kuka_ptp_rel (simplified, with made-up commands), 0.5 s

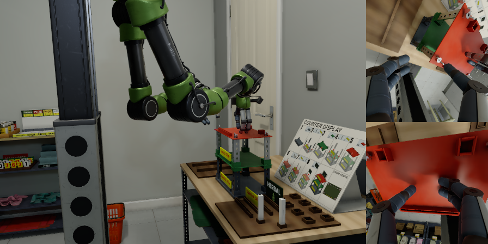R joints -33 20 90 40 -80 127, 498 159 259, 1 16 -99, 0 -99 -16, 42, tips 0 -30 145, 12 29 147, -12 29 147. L joints 43 -1 114 72 -112 106, 419 325 283, 21 -38 -90, 42 -80 44, 65, tips 0 42 146, 12 -41 147, -12 -41 146. Torso joints 786. Base. Camera 23 -1069 474, 18 97 -14, 98 -19 -3

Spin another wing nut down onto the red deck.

R: GRIP(51.7)
L: PTP_REL {A1 -2.99, A2 -1.43, A3 -6.30, A4 -2.84, A5 4.62, A6 -6.56}
L: GRIP(65.4)
